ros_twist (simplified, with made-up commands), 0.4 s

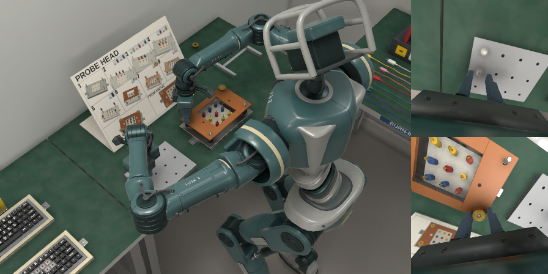R 426 96 74, 0 0 -100, -62 78 1, 33. L 361 360 53, 0 0 -100, 0 -100 0, 28. Base. Camera -385 871 1357, 43 -45 -78, -74 -68 -1

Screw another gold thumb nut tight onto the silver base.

right_twist: {linear: {x: 0.000, y: -0.001, z: 0.000}, angular: {x: 0.00, y: -0.01, z: 2.10}}
right_gripper: {position: 0.033}
left_twist: {linear: {x: 0.000, y: 0.000, z: 0.000}, angular: {x: 0.00, y: 0.00, z: 0.00}}
left_gripper: {position: 0.028}
cmd_vel: {linear: {x: 0.000, y: 0.000}, angular: {z: 0.000}}
